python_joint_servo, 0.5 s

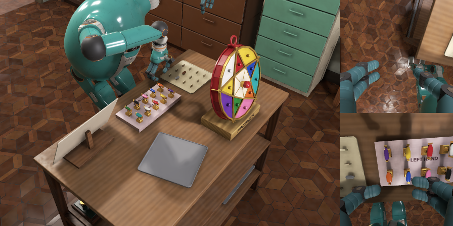R joints 136 78 -91 127 -69 82 -5, 403 -172 129, 0 0 -100, -18 -98 0, 49, tips 0 -34 131, 12 32 132, -12 33 133. L joints 111 115 -57 121 -62 102 -50, 362 379 211, 0 -1 -100, 2 -100 1, 60, tips 0 39 145, 12 -38 146, -12 -38 146. Torso joints 365. Base. Camera 1063 -1255 1090, -35 64 -68, 87 50 2
right.servo_j([2.375, 1.369, -1.589, 2.216, -1.212, 1.433, -0.091])
right.gripper.move(0.049)
right.move_thumb(0.000, -0.034, 0.131)
right.move_index(0.012, 0.032, 0.132)
right.move_middle(-0.012, 0.033, 0.133)
left.servo_j([1.931, 2.001, -0.997, 2.117, -1.078, 1.785, -0.871])
left.gripper.move(0.060)
left.move_thumb(0.000, 0.039, 0.145)
left.move_index(0.012, -0.038, 0.146)
left.move_middle(-0.012, -0.038, 0.146)
torso.move(0.365)
base.move(0.000, 0.000, 0.000)

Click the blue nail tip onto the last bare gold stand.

right.servo_j([2.464, 1.174, -1.554, 1.982, -1.113, 1.511, -0.101])
right.gripper.move(0.050)
right.move_thumb(0.000, -0.035, 0.131)
right.move_index(0.012, 0.033, 0.133)
right.move_middle(-0.012, 0.033, 0.132)
left.move_middle(-0.012, -0.039, 0.146)
